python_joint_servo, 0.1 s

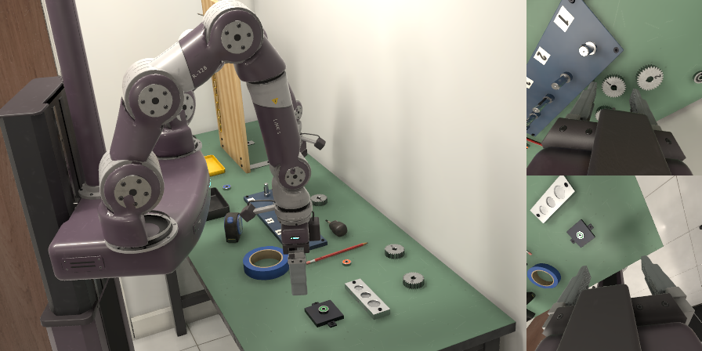R joints -15 23 26 122 0 9 15, 331 -114 177, 0 0 -100, 0 -100 0, 94. L joints 55 59 27 68 -1 26 95, 313 556 42, -1 0 -100, 51 86 -1, 62. Torso joints 814. Base. Camera 374 -1259 933, -7 90 -43, 99 3 -10
right.servo_j([-0.267, 0.395, 0.455, 2.135, 0.003, 0.157, 0.264])
right.gripper.move(0.094)
left.servo_j([0.965, 1.029, 0.474, 1.191, -0.012, 0.453, 1.651])
left.gripper.move(0.062)
torso.move(0.814)
base.move(0.000, 0.000, 0.000)

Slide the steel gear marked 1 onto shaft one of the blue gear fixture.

left.servo_j([0.967, 1.041, 0.475, 1.179, -0.003, 0.455, 2.068])
